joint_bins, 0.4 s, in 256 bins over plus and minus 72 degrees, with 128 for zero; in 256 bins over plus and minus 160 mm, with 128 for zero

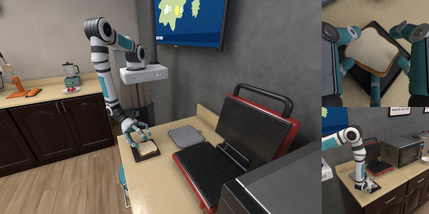R joints 40 60 124 110 56 -57, 492 -102 973, 69 45 -58, 14 -86 -49, 80, tips 0 -48 147, 45 -15 147, 28 39 147, -28 39 147, -46 -15 146. Torso joints 917. Camera 1127 -221 1492, -84 31 -45, 37 93 -5

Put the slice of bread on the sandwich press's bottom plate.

124 127 125 127 126 143 129 128 128 128 128 128 128 128 128 128 128 128 128 128 128 128 128
